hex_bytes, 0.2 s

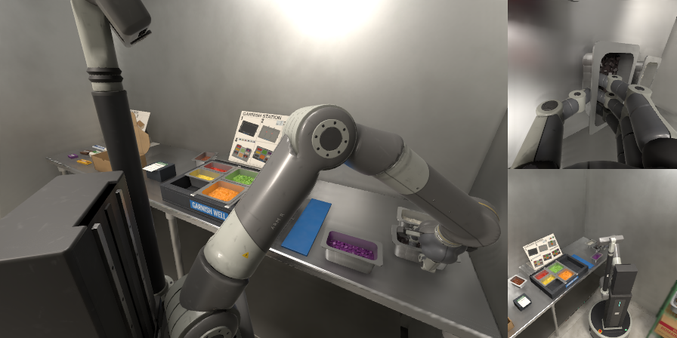R 532 514 537, 27 81 52, 37 -58 72, 0, tips 0 -11 175, 30 11 178, 0 10 178, -30 10 178. Base. Camera 572, 0 40 92, 100 -1 0

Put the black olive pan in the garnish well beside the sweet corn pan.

7FD82E7D8809800800FFF800800800800800800800800800800800800800800800
